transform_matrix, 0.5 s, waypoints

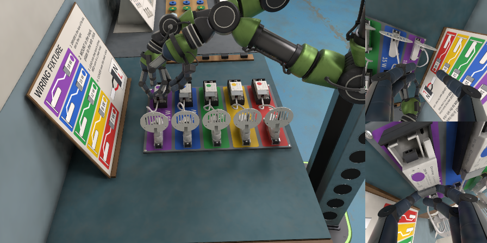R 570 40 60, -14 59 -80, -98 3 19, 13, tips 0 -18 145, 12 25 146, -12 0 139. L 503 189 225, 42 5 -91, 83 39 40, 40, tips 0 29 145, 12 -28 146, -12 -28 147. Base. Camera 339 898 764, 12 -72 -69, -99 -14 -3
right matrix: -0.140 -0.980 -0.139 0.570 -0.810 0.033 0.586 0.040 -0.570 0.195 -0.798 0.060; gripper: 0.013; thumb: 0.000 -0.018 0.145; index: 0.012 0.025 0.146; middle: -0.012 0.000 0.139
left matrix: -0.369 0.829 0.420 0.503 0.921 0.387 0.045 0.189 -0.125 0.403 -0.906 0.225; gripper: 0.040; thumb: 0.000 0.029 0.145; index: 0.012 -0.028 0.146; middle: -0.012 -0.028 0.147
base: 0.000 0.000 0.000

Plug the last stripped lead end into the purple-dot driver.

right matrix: -0.142 -0.980 -0.139 0.570 -0.812 0.035 0.583 0.040 -0.566 0.196 -0.801 0.039; gripper: 0.000; thumb: 0.000 0.004 0.137; index: 0.012 -0.009 0.133; middle: -0.012 -0.006 0.136
left matrix: -0.369 0.829 0.420 0.503 0.921 0.387 0.045 0.189 -0.125 0.404 -0.906 0.225; thumb: 0.000 0.030 0.145
